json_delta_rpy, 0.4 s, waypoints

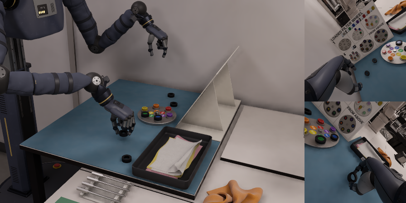R 527 -120 34, 0 0 -100, 97 25 0, 17, tips 15 24 124, 16 67 125, 7 45 63, -10 42 56, -22 42 51. L 475 326 209, 0 0 -100, -100 -1 0, 27, tips 15 -18 125, 15 -76 126, 6 -43 74, -10 -40 66, -22 -39 59. Base. Camera 1059 -1116 670, -35 84 -41, 92 40 2

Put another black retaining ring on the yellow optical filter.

{"right": {"position": {"x": -1.8, "y": 25.4, "z": 25.5}, "rotation": {"roll": 0.0, "pitch": -0.1, "yaw": 1.3}, "grip": 0.02, "thumb": {"thumb_x": 0.8, "thumb_y": 9.8, "thumb_z": -2.3}, "index": {"index_x": 1.3, "index_y": -11.3, "index_z": -2.7}, "middle": {"middle_x": 0.0, "middle_y": 0.0, "middle_z": -0.1}, "ring": {"ring_x": -0.1, "ring_y": 0.2, "ring_z": -0.1}, "little": {"little_x": 0.3, "little_y": 0.0, "little_z": -0.1}}, "left": {"position": {"x": -0.2, "y": -0.1, "z": -0.3}, "thumb": {"thumb_x": 0.1, "thumb_y": -0.4, "thumb_z": -0.1}, "index": {"index_x": -0.2, "index_y": 0.2, "index_z": 0.0}, "middle": {"middle_x": 0.0, "middle_y": -0.2, "middle_z": 0.3}, "ring": {"ring_x": -0.1, "ring_y": 0.0, "ring_z": -0.9}, "little": {"little_x": 0.3, "little_y": 0.1, "little_z": 0.0}}, "base": {"forward": -0.1, "left": 0.0, "turn_left": 0.0}}
